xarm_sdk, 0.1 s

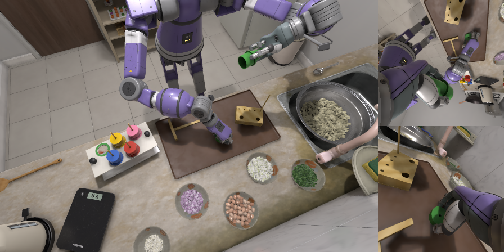R 533 -14 24, 0 0 -100, 79 62 0, 42, tips 15 18 124, 24 75 125, 6 75 125, -10 40 59. L 448 67 400, 16 -99 -4, 51 4 86, 33, tips 16 -22 124, 24 -70 125, 7 -70 125, -10 -43 56. Base. Camera 814 -256 855, -42 13 -90, 34 94 -2
right.set_servo_cartesian([532.8, -14.3, 23.5, 179.9, -0.1, 128.0])
right.set_gripper_position(375)
right.move_thumb(15.1, 17.5, 124.2)
right.move_index(24.2, 75.2, 125.0)
right.move_middle(5.8, 74.7, 125.0)
right.move_ring(-9.8, 40.3, 58.7)
left.set_servo_cartesian([448.2, 67.1, 399.9, 92.8, 30.8, 10.5])
left.set_gripper_position(293)
left.move_thumb(15.9, -22.1, 123.9)
left.move_index(24.0, -70.4, 125.3)
left.move_middle(6.6, -69.9, 125.1)
left.move_ring(-9.8, -42.7, 55.7)
base.move(0.0, 0.0, 0.0)

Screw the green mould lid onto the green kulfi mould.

right.set_servo_cartesian([532.5, -15.5, 43.3, 179.2, -1.4, 127.5])
right.set_gripper_position(248)
right.move_thumb(17.4, 48.0, 115.4)
right.move_index(22.5, 58.4, 121.4)
right.move_middle(5.5, 58.9, 120.1)
right.move_ring(-9.8, 41.3, 56.7)
left.set_servo_cartesian([448.8, 63.4, 399.8, 92.9, 35.7, 10.5])
left.set_gripper_position(160)
left.move_thumb(18.8, -51.8, 114.0)
left.move_index(21.5, -53.5, 120.4)
left.move_middle(6.0, -55.3, 119.6)
left.move_ring(-9.8, -41.9, 56.5)
base.move(0.1, -0.2, 0.0)
